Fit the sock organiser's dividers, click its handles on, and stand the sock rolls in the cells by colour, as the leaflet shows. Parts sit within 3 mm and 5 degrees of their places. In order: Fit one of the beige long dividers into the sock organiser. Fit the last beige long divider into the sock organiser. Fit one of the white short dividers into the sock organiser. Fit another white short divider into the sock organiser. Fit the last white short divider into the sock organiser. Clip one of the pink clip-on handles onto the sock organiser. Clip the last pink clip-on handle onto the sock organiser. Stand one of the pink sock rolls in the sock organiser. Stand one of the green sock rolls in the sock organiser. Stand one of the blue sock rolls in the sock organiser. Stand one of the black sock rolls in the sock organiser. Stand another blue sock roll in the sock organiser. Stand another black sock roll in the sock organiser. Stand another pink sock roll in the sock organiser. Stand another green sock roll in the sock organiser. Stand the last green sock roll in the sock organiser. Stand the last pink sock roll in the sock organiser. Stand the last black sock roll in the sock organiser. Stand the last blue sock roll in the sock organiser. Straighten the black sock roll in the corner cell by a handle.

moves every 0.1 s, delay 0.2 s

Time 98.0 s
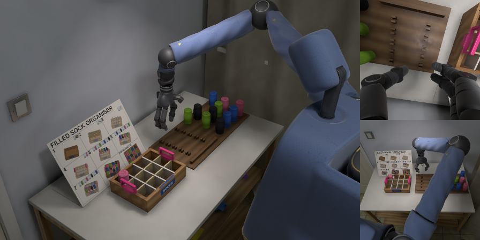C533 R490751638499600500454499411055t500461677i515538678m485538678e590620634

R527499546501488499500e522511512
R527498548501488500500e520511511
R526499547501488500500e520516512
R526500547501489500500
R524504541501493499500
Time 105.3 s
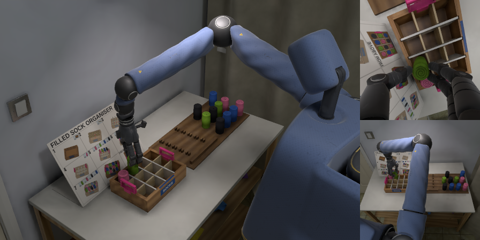C533 R453753570503600500550498413035t500471677i515529678m485528678e547627604

R500509498m500497499
R500505498
R500504499
R500503499i500498500
Rm500498500
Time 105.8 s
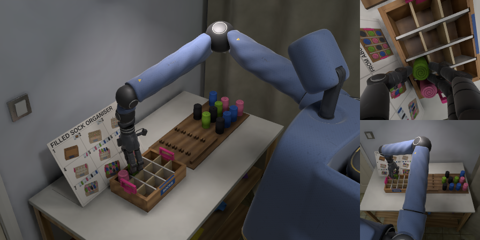C533 R453762569503600500550499413035t500471677i515529678m485528678e545632605

hold
hold
Rt500501500i500498500m500498500
Rt500499500i500499500m500499500
Rt500498500i500502500m500501500
Rt500497500i500503500m500503500
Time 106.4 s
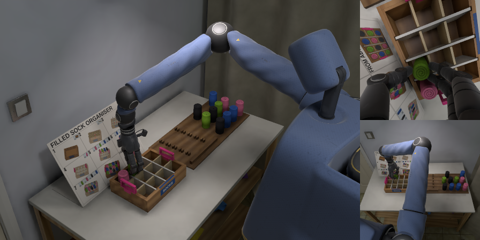C533 R453763570502600500550499413035t500471676i515530678m485528678e545632605

Rt500496500i500504500m500504500
Rt500492500i500508500m500508500
Rt500493500
hold
Ri500501500
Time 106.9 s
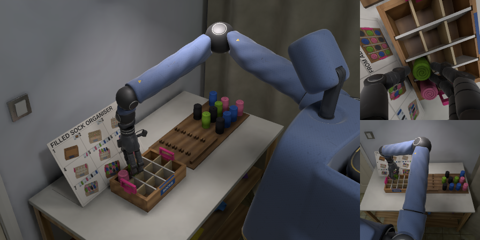C533 R453763570502600500550499413049t500464677i515536678m485535678e545633605

hold
Ri500499500
hold
R500497499
R500495499
R500489499
R500482499
R505476503
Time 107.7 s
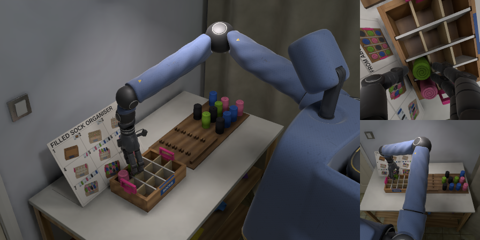C533 R453762570502600500550499413055t500461677i515538678m485538678e545632605

R514475511
R525479521
R534487530e532487525
R539494535500499500500e536491528
R541498537e538495529
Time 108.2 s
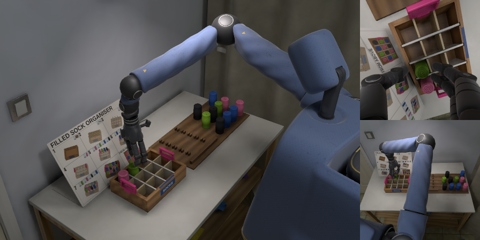C533 R458752574502600500550499413055t500461677i515538678m485538678e552625610

R541499537e539496528
R541499536
R540499536
R540498536
R541498537500500500500e542498522
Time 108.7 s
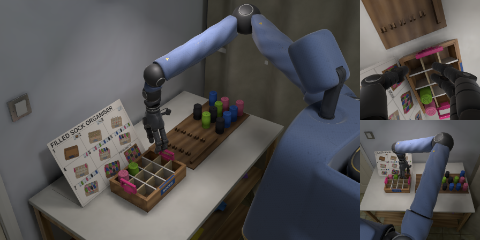C533 R479751594501600500551499414055t500461677i515538678m485538678e573620625

R541499537e543497520
R541499536e542499518
R541499536e542500517
R540498536500499500500e542500515
R540498537e543501514
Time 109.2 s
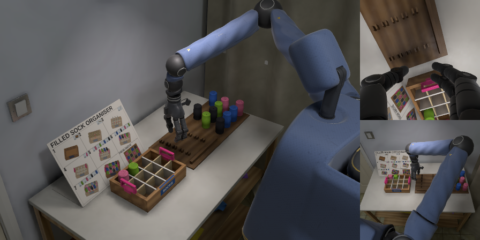C533 R501751614501600500551500414055t500461677i515538678m485538678e597619636

R541499537e542502512
R540499537e541502510
R540498536e544512513
R540498536e547520515
R541499536
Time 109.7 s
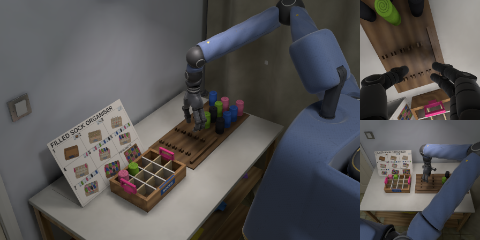C533 R524751636500600500552500414055t500461677i515538678m485538678e625620644

R540499537501499500500
R540499536
R540498536e537503501
R540499536e535504500
R540501536500500500500e534506500
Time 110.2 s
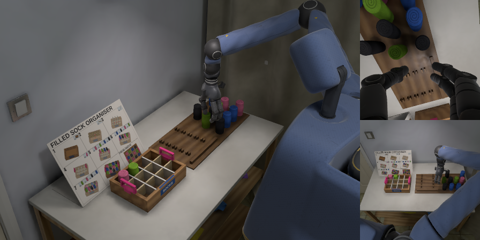C533 R543751654500600500553500415055t500461677i515538678m485538678e645625648

R537504533e530510501
R530507528e526520504
R521509518e518524505
R511509509e509518504
R503505502
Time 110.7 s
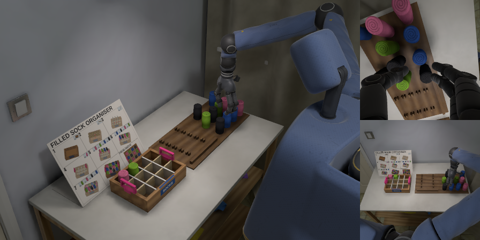C533 R563753672500600499553500415055t500461677i515538678m485538678e662629648

R500501499
hold
hold
hold
hold
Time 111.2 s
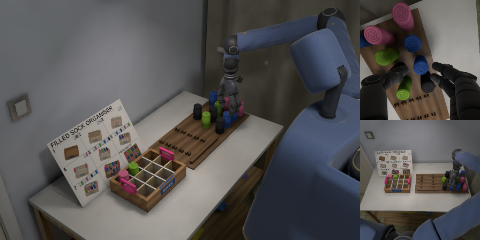C533 R566756675500600500553500415055t500461677i515538678m485538678e665633649

R499504498
R499509497
R500513497
R500513498t500504500i500496500m500495500
R500509499t500505500i500495500
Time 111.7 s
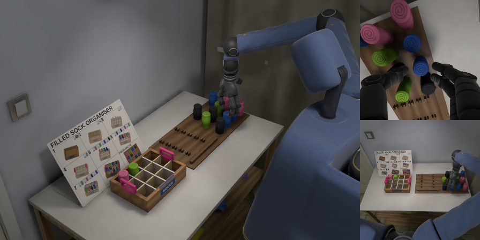C533 R566759675500600500553500415055t500461677i515538678m485538678e664634649

R500504499t500505500i500495500m500495500
R500501498t500505500i500495500m500495500
R500500498t500505500i500495500m500495500
Rt500505500i500495500m500495500
R500499499t500500499i500495500m500495500
